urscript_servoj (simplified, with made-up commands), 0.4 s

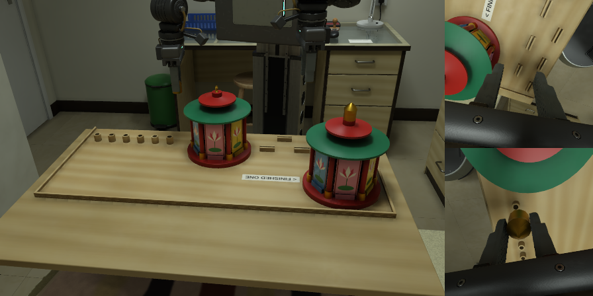R joints 114 10 -115 89 -70 24 -124, 556 -106 202, 0 0 -100, 93 38 0, 29. L joints 126 31 -119 108 -72 26 98, 508 249 258, 0 0 -100, -91 -42 0, 40. Torso joints 696. Base. Camera 1472 455 595, -79 -37 -49, -40 91 -4
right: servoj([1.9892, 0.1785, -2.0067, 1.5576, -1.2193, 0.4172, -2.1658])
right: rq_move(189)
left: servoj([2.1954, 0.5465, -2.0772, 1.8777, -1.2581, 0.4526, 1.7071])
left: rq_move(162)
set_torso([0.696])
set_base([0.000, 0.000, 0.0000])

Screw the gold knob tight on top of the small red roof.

right: servoj([2.0730, -0.0609, -2.0262, 1.3773, -1.1904, 0.5854, -2.3268])
right: rq_move(252)
left: servoj([2.1969, 0.5457, -2.0762, 1.8770, -1.2593, 0.4542, 1.7074])
set_torso([0.695])
set_base([0.000, 0.000, 0.0001])
